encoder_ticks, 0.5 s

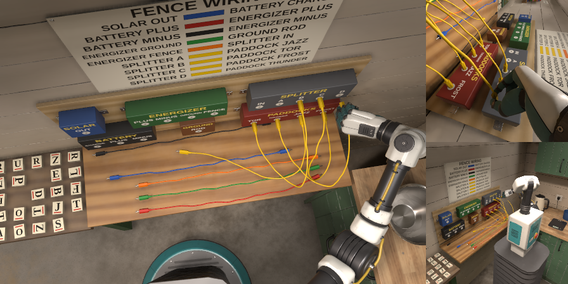R joints 49 54 63 94 -87 -122, 575 -521 249, 82 2 -58, -3 100 0, 1, tips 14 36 123, 16 59 126, 7 45 63, -10 43 56, -22 42 51. Torso joints 428. Base. Camera 223 -107 1293, 27 -2 -96, -10 -100 0
2603,2662,2763,3116,1055,662,1,14,36,123,16,59,126,7,45,63,-10,43,56,-22,42,51,428,0,0,2048

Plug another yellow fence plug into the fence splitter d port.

2609,2643,2774,3071,1075,699,0,14,45,120,17,48,123,7,44,63,-11,43,56,-22,42,51,428,0,0,2048
